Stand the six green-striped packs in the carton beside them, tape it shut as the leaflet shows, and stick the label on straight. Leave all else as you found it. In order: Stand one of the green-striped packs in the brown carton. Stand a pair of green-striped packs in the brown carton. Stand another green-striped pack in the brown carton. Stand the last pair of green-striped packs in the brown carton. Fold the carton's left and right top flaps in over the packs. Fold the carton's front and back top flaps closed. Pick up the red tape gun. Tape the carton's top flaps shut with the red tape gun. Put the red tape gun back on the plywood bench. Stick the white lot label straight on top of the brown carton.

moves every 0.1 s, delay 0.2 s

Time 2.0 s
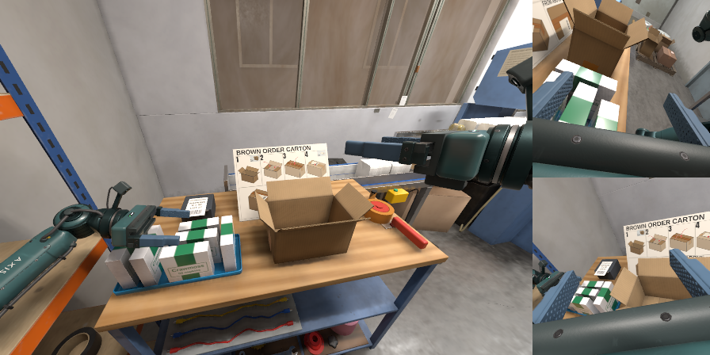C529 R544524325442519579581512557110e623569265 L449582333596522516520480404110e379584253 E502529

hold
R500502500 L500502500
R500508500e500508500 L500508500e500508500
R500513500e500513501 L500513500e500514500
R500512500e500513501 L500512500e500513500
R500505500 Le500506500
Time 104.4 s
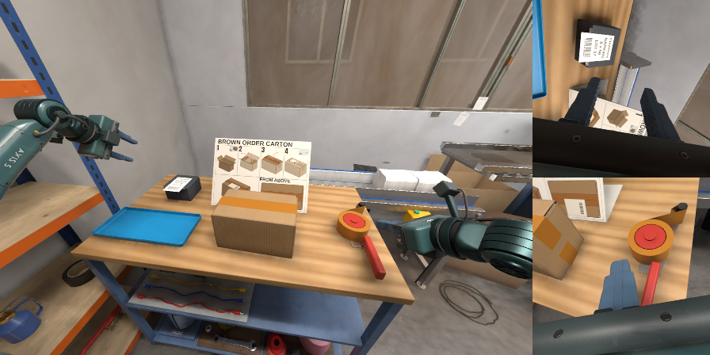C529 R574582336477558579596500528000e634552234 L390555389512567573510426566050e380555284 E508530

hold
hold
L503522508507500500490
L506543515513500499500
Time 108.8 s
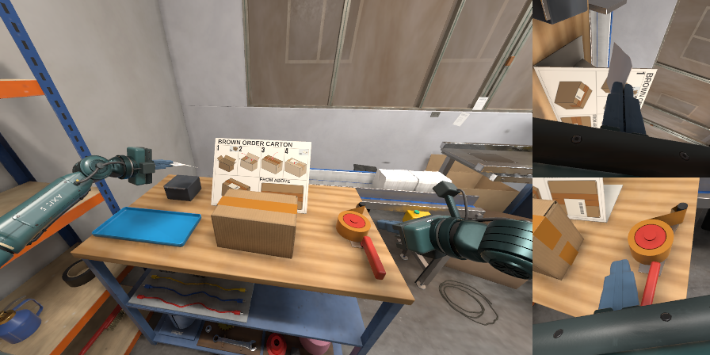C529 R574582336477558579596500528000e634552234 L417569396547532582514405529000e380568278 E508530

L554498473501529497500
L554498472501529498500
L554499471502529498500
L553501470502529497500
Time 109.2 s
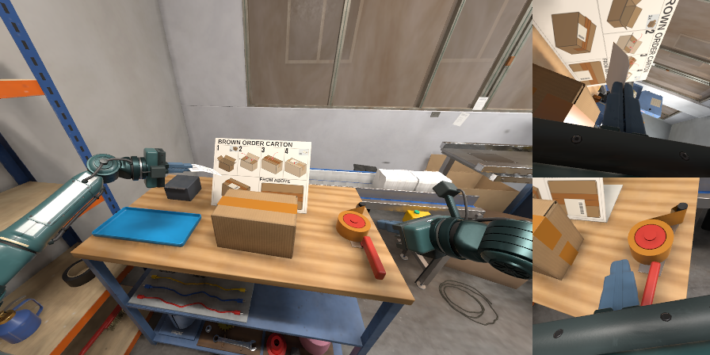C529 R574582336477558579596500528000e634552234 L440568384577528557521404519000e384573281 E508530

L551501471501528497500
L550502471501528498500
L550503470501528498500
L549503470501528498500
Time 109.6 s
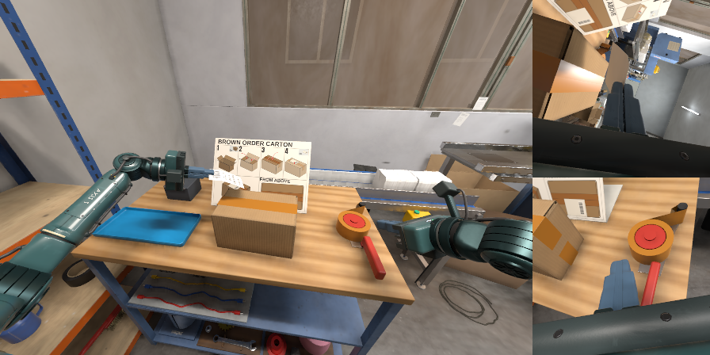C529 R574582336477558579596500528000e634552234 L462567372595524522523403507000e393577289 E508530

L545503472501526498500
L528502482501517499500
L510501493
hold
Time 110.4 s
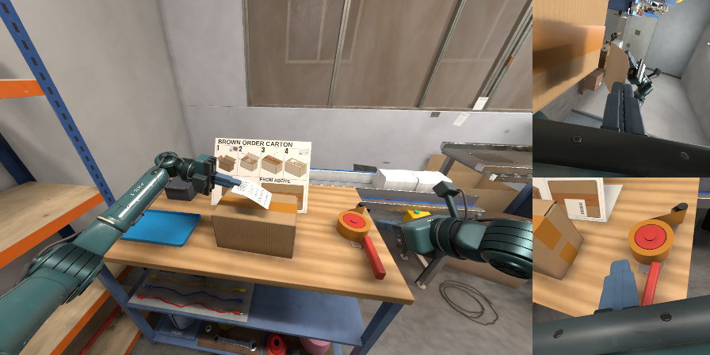C529 R574582336477558579596500528000e634552234 L482569359596522483521402496000e407579300 E508530

R466495508498494499500 L502520501
R449492512497491498500 L502528501
R443491513496491498500 L500527501
R443490512496491498500 L499522500
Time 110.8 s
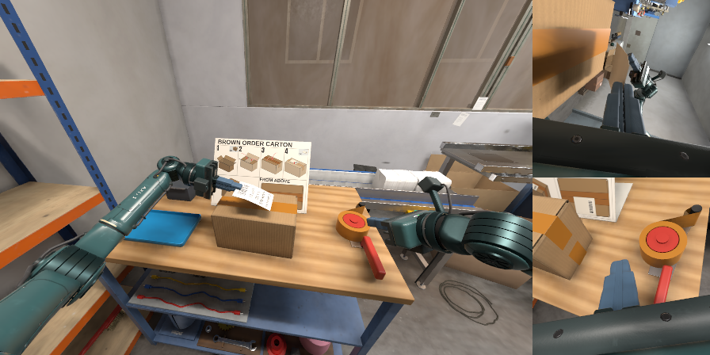C529 R565581338473559576594500533000e633555240 L482574360596522483521402496000e408580300 E508530

R444491512497491498500 L498520500
R444491512497491498500 L497518501e504508497
R444491512496491498500 L497518501
R456493509497492499500 L498513500
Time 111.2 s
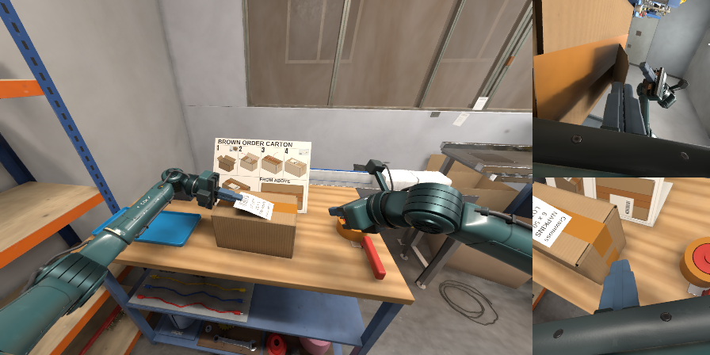C529 R541577343465564568589499546000e623560264 L482583360596522483521402496000e408583298 E508530

R478497504 L499507500
hold
hold
hold
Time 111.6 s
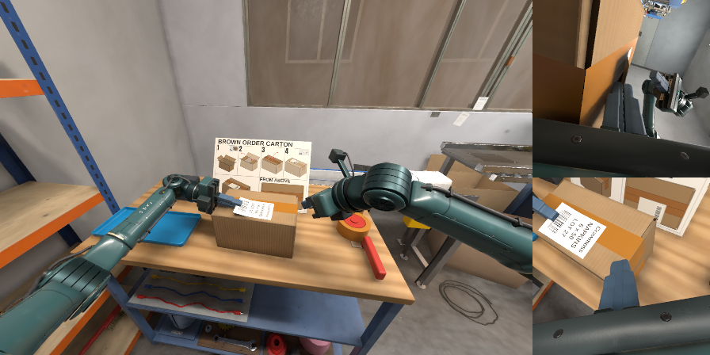C529 R527575346461567563585500553000e612560279 L481588360596521483521402496000e410585297 E508530

hold
hold
R501500500
hold
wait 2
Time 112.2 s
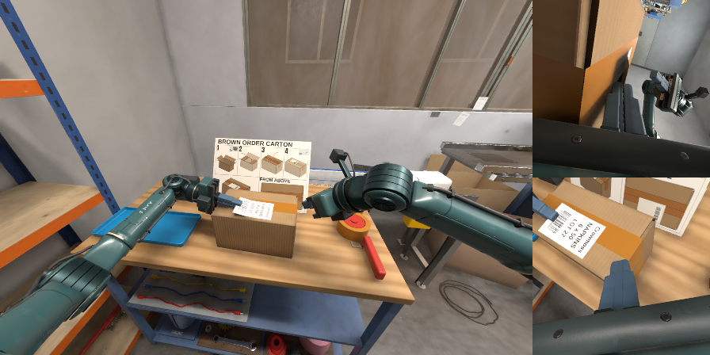C529 R527575346460567563585500553000e612560278 L481588360596522483521402496000e410585297 E508530

R481505508498499498500
R461510516496497497500
R449512520495496497500
R452513519496496497500 L500500500
R461516516497497497500
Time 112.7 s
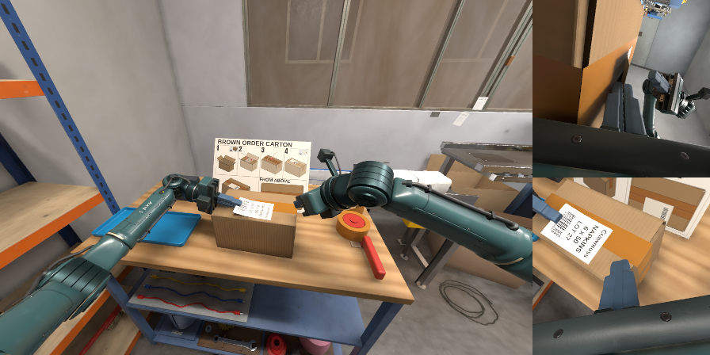C529 R519577350461569560584500555000e605560285 L481587360596522483521402496000e409585297 E508530

R471520512498498498500
R483523506
R492524502 L500500500500500500514
R498516500500500500500 L500498500
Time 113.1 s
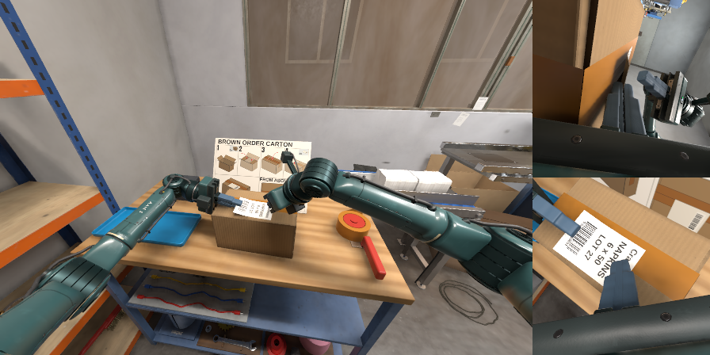C529 R503584356461574555581500559000e590561294 L481588360596522483521402496000e410585297 E508530

L500496500
R500507500 L500499500
L498500501
L490499502
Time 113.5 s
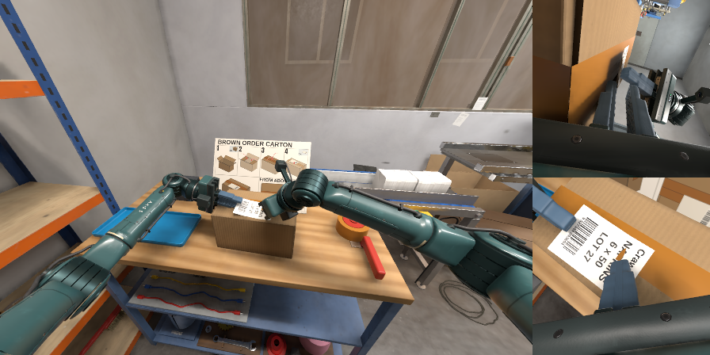C529 R501589357460573555581500559000e588564295 L481586360596521483521402496014e409585298 E508530

L480496504500500500540
L470487506500500500540
R500506500 L465478507500500500540
R497498500 L460470507500500500534
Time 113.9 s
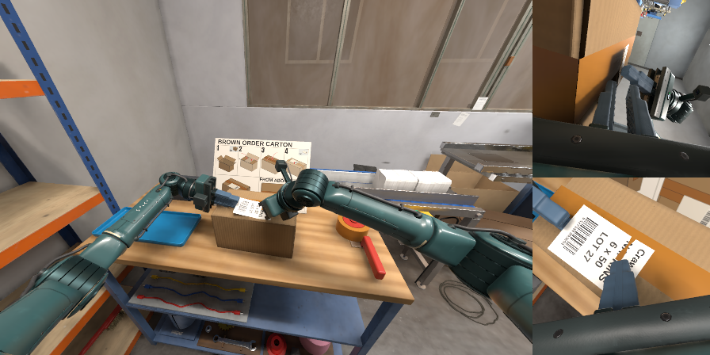C529 R501589357460573555581500559000e588564295 L477585361596521483521402496017e408584298 E508530

R492491501 L461469507
R482489503 L474479505
R477495505
R481508504
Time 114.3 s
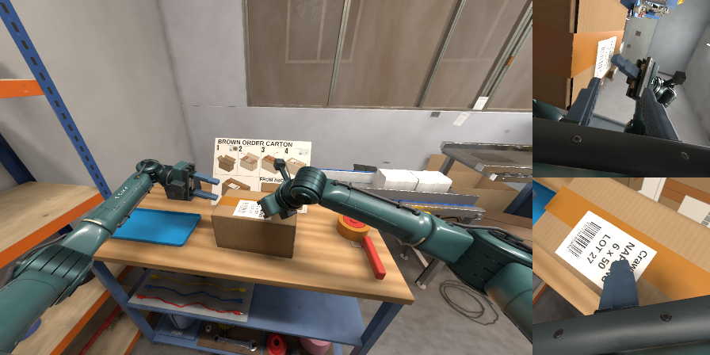C529 R499587357461574554581500559000e587562295 L462574363596522483521402496053e403576299 E508530

R488514502
R493503501
R491489501
R482487504
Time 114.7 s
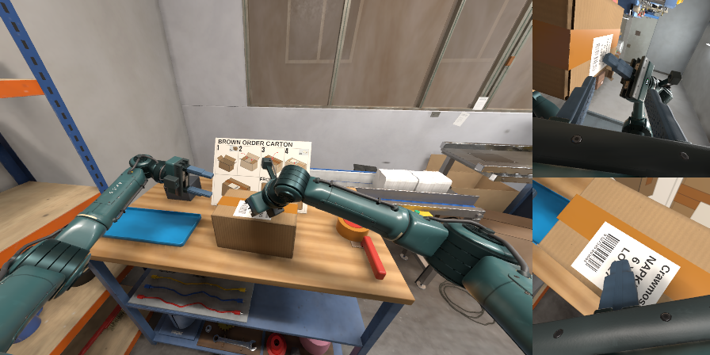C529 R492588359461574554581500559000e580562298 L459573364596522483521402496060e403575299 E508530

R476494504
R480508503
R489516502
R498503500
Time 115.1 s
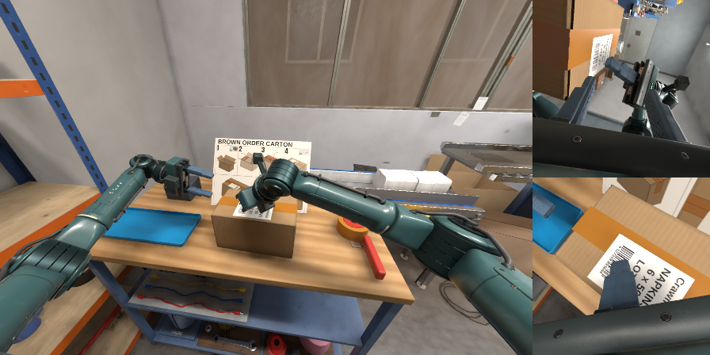C529 R485585360461574554581500559000e573560300 L459573364596522483521402496060e403575299 E508530

R505483498501501500540
R520476491502502501540
R534477483503503502540
R543481478503505503540
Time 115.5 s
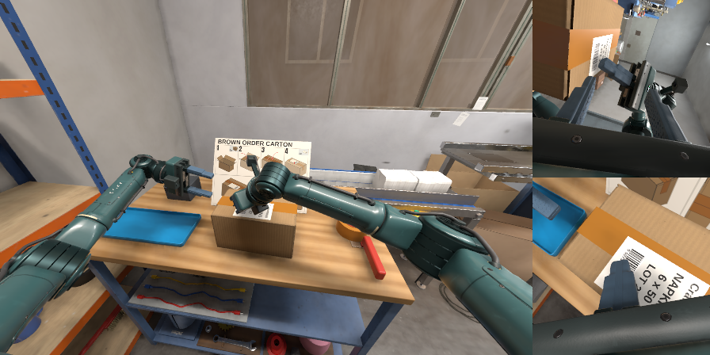C529 R483586360461574555581500558000e572560300 L459573364596522483521402496060e403575299 E508530

R545484477504505503540
R546486476504505502535
R547487476503505502500
R547486476503506502500
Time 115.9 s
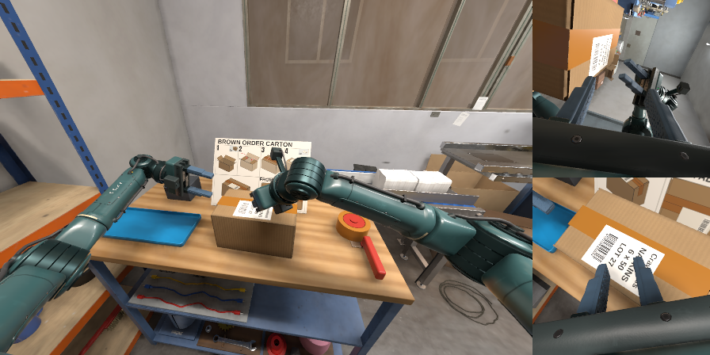C529 R499577352462570561585500553035e588559296 L459573364596521483521402496060e403575299 E508530

R547486476504506503500
R546486476504505503500
R543487478503505502500
R528492486502503501500
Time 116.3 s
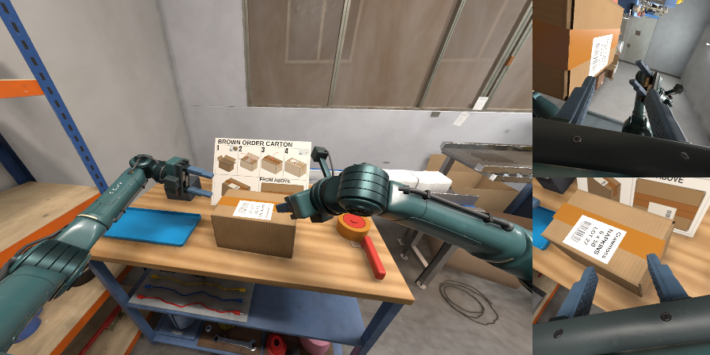C529 R519571342465565568589500546061e606558285 L459573364596521483521402496060e403575299 E508530

hold
R501500500
hold
hold
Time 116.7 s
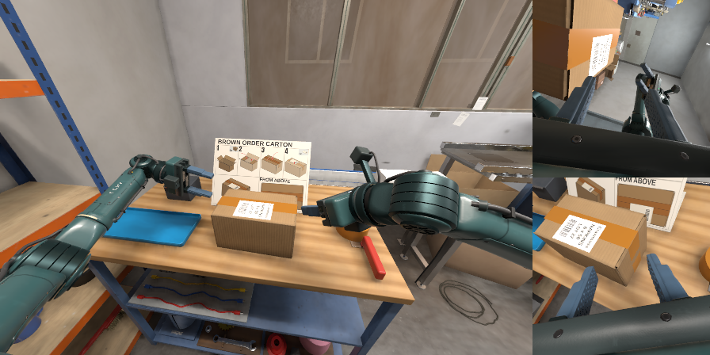C529 R530567336466561572591500542061e617557275 L459573364596522483521402496060e403575299 E508530

hold
hold
hold
hold
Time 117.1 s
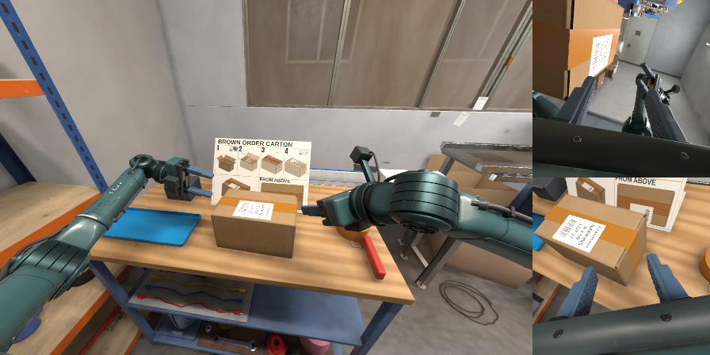C529 R531567336467562571591500542061e617557275 L459573364596522483521402496060e403575299 E508530

hold
hold
hold
hold
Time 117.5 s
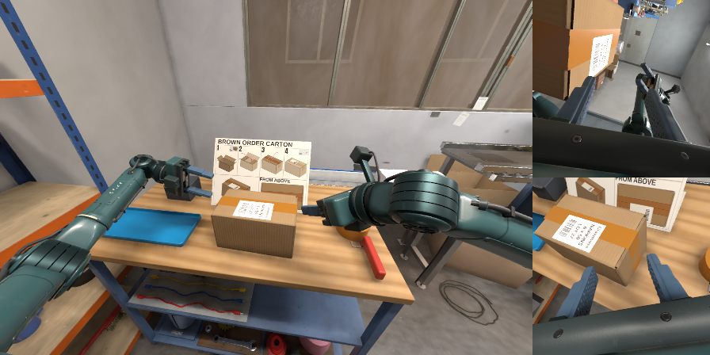C529 R531567336467562571591500542061e617557275 L459573364596522483521402496060e403575299 E508530

done
